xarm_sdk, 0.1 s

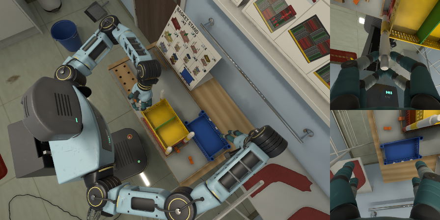R 574 -287 369, 0 0 -100, 0 100 0, 112, tips 19 -66 131, 19 66 131, -19 66 131, -19 -66 131. L 294 49 300, -34 -16 -92, 43 -90 0, 16, tips 19 15 131, 19 -17 131, -19 -6 128, -19 8 127. Base. Camera 271 -231 1066, 16 27 -95, 92 -39 4
right.set_servo_cartesian([573.8, -287.2, 369.2, -180.0, -0.1, -180.0])
right.set_gripper_position(850)
right.move_thumb(18.6, -65.9, 131.1)
right.move_index(18.6, 65.7, 131.2)
right.move_middle(-18.6, 65.7, 131.2)
right.move_ring(-18.6, -65.7, 131.2)
left.set_servo_cartesian([293.8, 48.8, 300.5, 179.8, 22.4, 25.2])
left.set_gripper_position(123)
left.move_thumb(18.8, 15.4, 130.7)
left.move_index(18.6, -17.0, 131.0)
left.move_middle(-18.6, -5.9, 127.6)
left.move_ring(-18.6, 7.5, 127.5)
base.move(0.0, 0.0, 0.0)

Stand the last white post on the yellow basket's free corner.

right.set_servo_cartesian([573.7, -287.2, 369.2, -179.9, -0.2, -180.0])
left.set_servo_cartesian([293.7, 48.8, 294.0, 179.6, 22.4, 25.1])
left.set_gripper_position(12)
left.move_thumb(18.8, 8.2, 128.4)
left.move_index(20.1, -3.5, 126.0)
left.move_middle(-18.6, -3.2, 126.6)
left.move_ring(-18.6, 5.0, 126.5)
base.move(-0.1, 0.0, 0.0)
